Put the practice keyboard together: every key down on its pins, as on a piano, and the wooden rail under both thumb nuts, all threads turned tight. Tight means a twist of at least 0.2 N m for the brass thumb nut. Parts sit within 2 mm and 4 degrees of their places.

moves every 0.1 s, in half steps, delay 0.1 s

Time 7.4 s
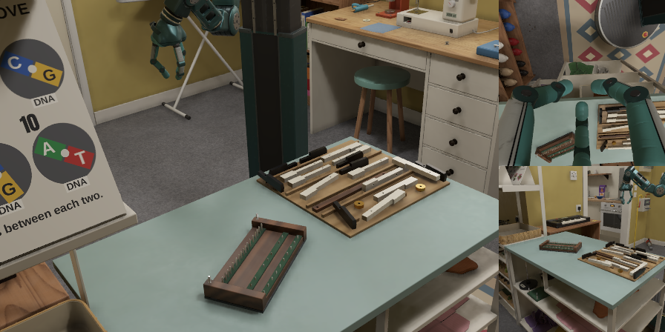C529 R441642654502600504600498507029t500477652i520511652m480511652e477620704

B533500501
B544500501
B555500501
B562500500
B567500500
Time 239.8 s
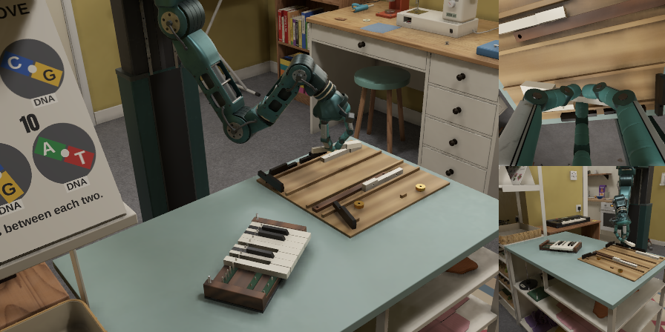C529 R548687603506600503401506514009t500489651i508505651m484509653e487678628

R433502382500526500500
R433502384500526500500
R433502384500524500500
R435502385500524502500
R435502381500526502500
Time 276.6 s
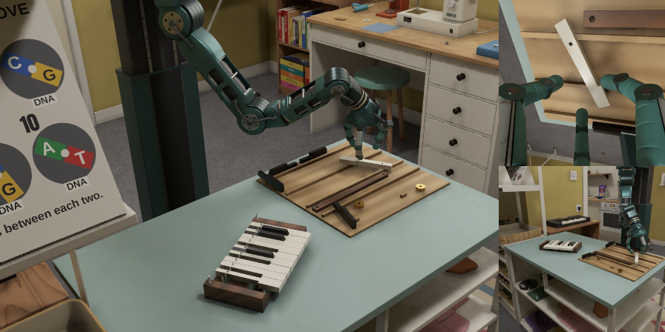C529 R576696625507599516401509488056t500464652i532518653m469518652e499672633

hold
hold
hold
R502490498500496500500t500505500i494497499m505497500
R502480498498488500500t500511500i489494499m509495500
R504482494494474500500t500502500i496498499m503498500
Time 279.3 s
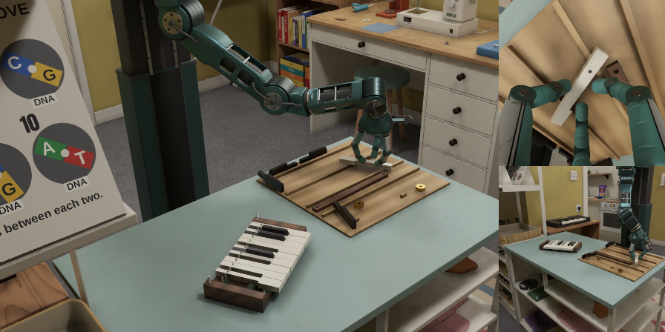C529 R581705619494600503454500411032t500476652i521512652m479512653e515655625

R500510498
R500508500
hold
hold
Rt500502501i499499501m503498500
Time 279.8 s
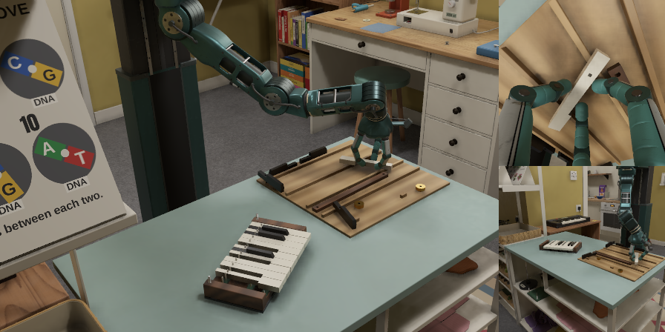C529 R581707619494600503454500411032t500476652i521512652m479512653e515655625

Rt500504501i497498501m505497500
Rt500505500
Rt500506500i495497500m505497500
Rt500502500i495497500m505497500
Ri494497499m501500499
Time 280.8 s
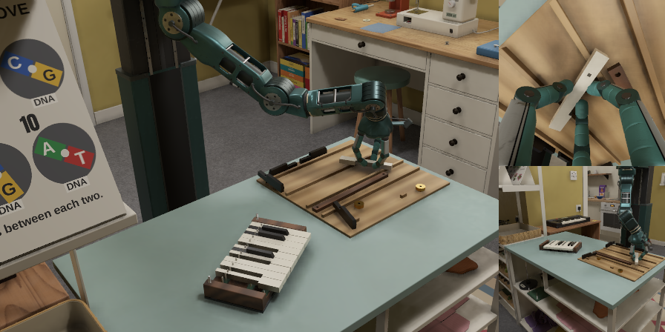C529 R581707619494600503454500411021t500478653i513508654m484509652e515655625

hold
Rm504497498
hold
hold
R500496500
R500492500
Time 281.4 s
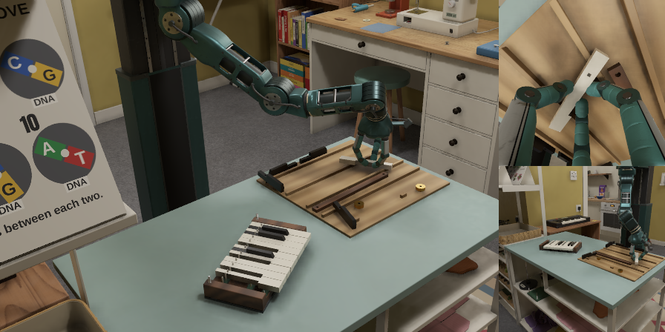C529 R581706619494600503454500411018t500479653i513507652m486508652e515655625

R500484500i496496498m502498499
R500476500i497496498m502498499
R500466500i497496498m502497499
R500458498502498500500i497496498m502497499
R493448487502490498500i497496498m502497499
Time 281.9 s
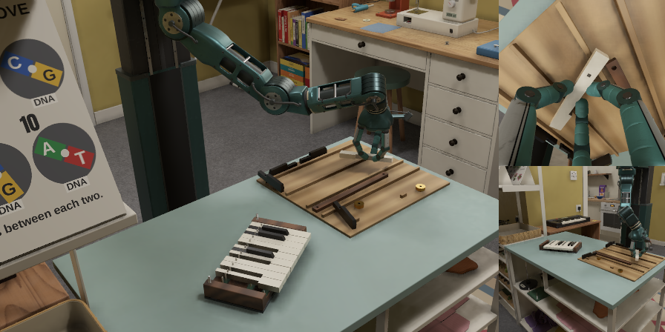C529 R581699619494600503455500411018t500479653i513507652m486508652e515654625

R486438469500482494500i497496498m502497498
R499442432496474480500i497495498m502497498
R518456399491468463500i497495498m502497499
R524478377483464459500i497495498m502497499
R516492369475462462500i497495498m502497499
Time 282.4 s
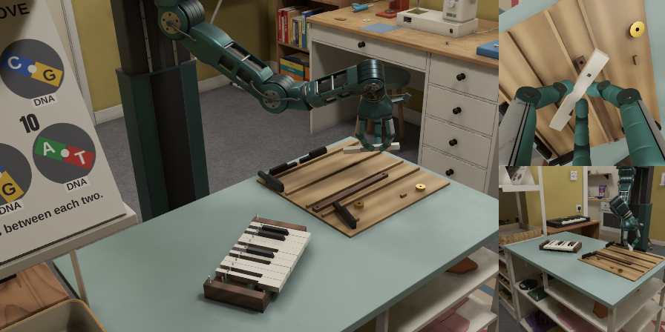C529 R583686600516599497477501403018t500479653i513507652m486508652e514649615

R508500366462460469500i497495498m502497499
R500502368454458474500i497495498m502497499
R490504369447454484500i497495498m502497499
R480504370442450492500i497495498m502497499
R470502375440444501500i497495498m501496499
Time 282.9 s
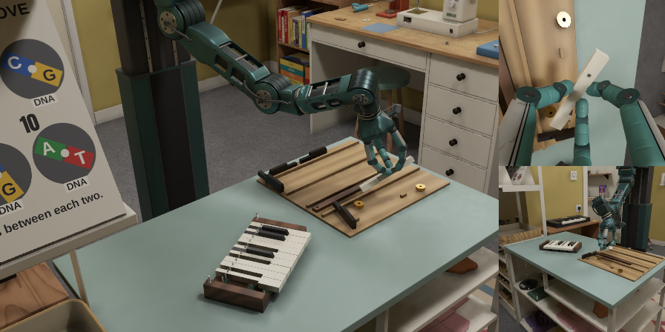C529 R582686565540587472513464407018t500479653i513507652m486508652e510645604

R459500384441442511500i497495498m501496499
R450500396444440522500i497495498m501496498
R439500405450438530500i497496498m501496498
R430502416455436539500i498496498m501496499
R419502426462438545500t500508497i497496498m501496499
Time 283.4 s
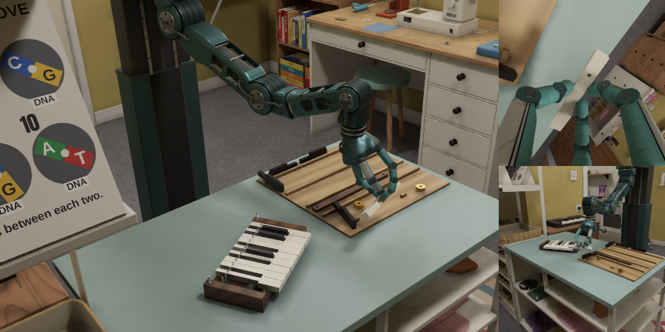C529 R569686538545579458563439452018t500479653i513508652m486508652e507643598

R407502435472438550500i497496498m501496499
R396502442480440555500i497496498m501496499
R383502451489444559500i497496498m501496499
R375502460499446560500i497496498m501496499
R368502472510450555500i497496498m501496499
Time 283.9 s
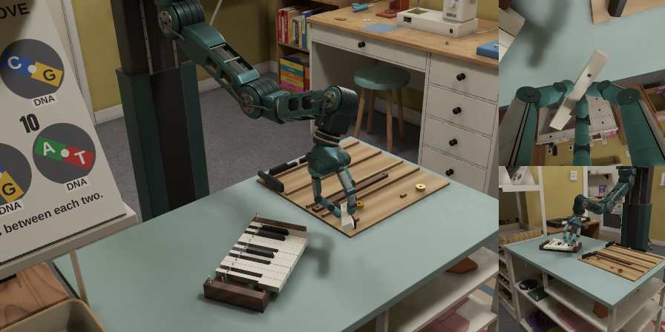C529 R541686524526591467596474503018t500479653i513508652m486508652e501644593

R365504482520454548500i497496498m501496499
R364506492529458538500i497496498m501496499
R368508492534458531500i497496498m501496499
R383510463524446522500i497496499m501496499
R399506428509432511500i497496499m501496499
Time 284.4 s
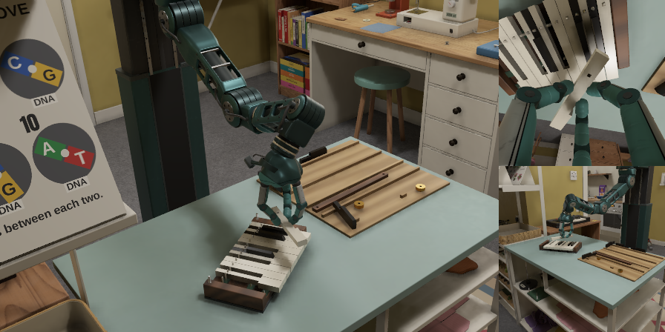C529 R507687520504600494591499541018t500479653i513508652m486508652e488646586

R411502405500426504500i497496498m501496499
R419502400496426502500i497495498m501496499
R431508404494432502500i497495498m501496499
R440516419492442499500i497496498m501496499
R458534443494458500500i497496498m501496499
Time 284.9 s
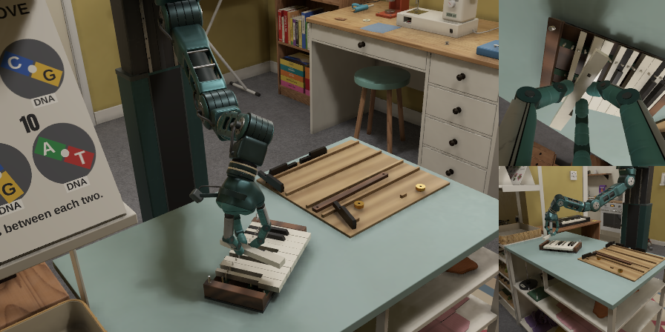C529 R486689497504600496551501586018t500479653i513508653m485508652e474642577

R479546466494476500500i497496498m501496499
R497550486496490500500i497496498m501496499
R504542496i497496498m501496499
R504524498i497496498m501496499
R502510500i497496498m501496499
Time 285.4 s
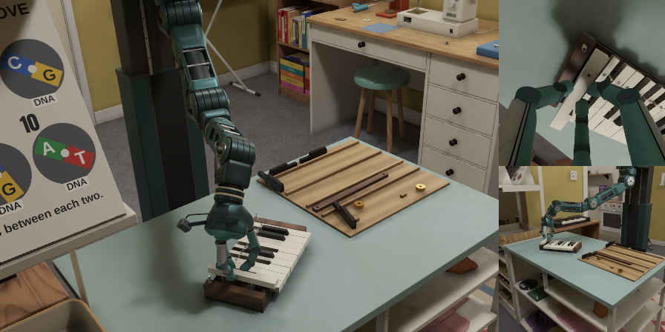C529 R484699493504600495542503591018t500479653i513508653m485508652e471641576

Ri497496498m501496499
Ri497496498m501496499
R502504500i497496498m501496499
R502506500i497496498m501496499
R500508500498502498500i497496498m501496499
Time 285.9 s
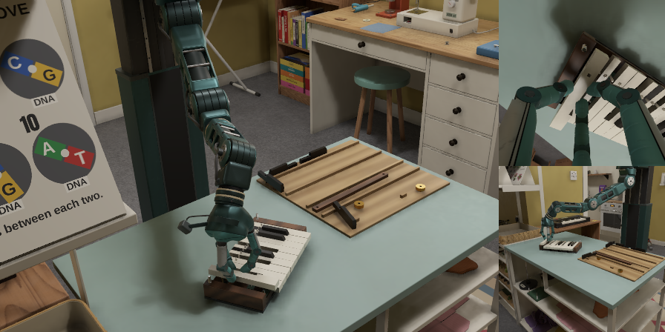C529 R484699493505600494542503591018t500479653i513508653m485508652e471641576

R500508500i497496498m501496499
R500508502500502500500i497496498m501496499
R500508500i497496498m501496499
R500508500i497496498m501496499
R500510498i497496498m501496499
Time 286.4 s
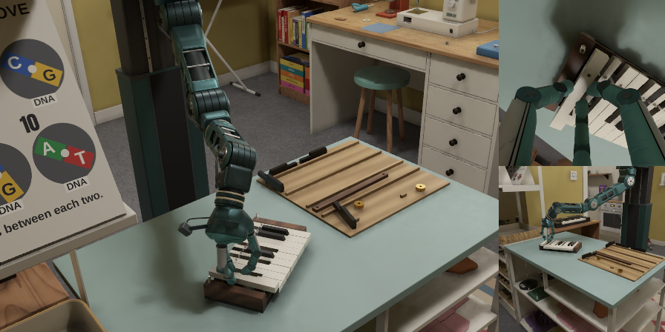C529 R484701493505600494543504590018t500479653i513508652m485508652e471641576

R500510500i497496498m501496499
R500510500i497496498m501496499
R502510500i497496498m501496499
Ri497496498m501496499
Ri497496498m501496499
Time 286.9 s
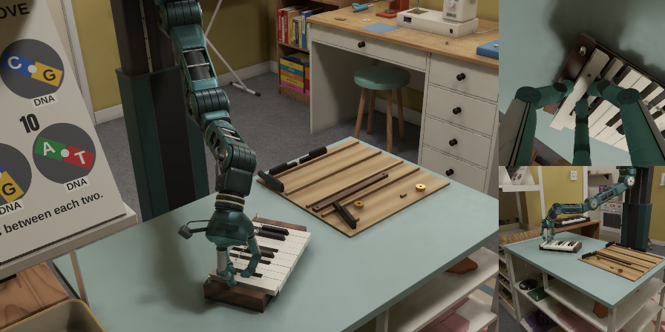C529 R484702493505600493543504590018t500479653i513508652m485508652e471641576

Ri497496498m501496499
Ri497496498m501496499
Ri497496498m501496499
R500506500500502500500i497496498m501496499
Rt500506498i498497499m501497499
Rt500502500i499499500m500499500
Rt500499500i501500500m499500500
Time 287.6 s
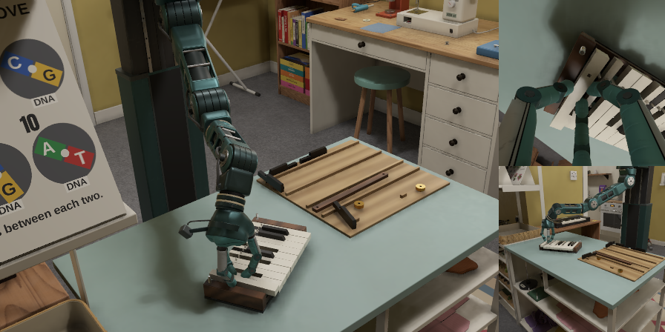C529 R484702493505600493544504590019t500479653i514508653m485508652e471641576

Rt500498500i501501500m499501500
R498506498t500498500i502501500m498501500
Rt500497500i502501500m497501500
Rt500495500i506503500m496503500
Ri507504499m496503500
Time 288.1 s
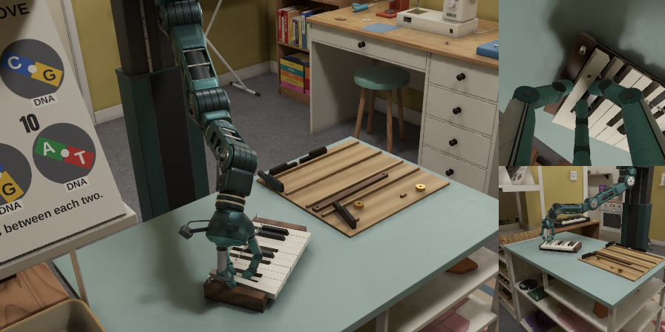C529 R484702493505600493544504590025t500477653i516509653m482510652e471641576

Rt500495500
Rt500497500
hold
R500500500i503502501
R500494500
R500486500t500502500i503502502
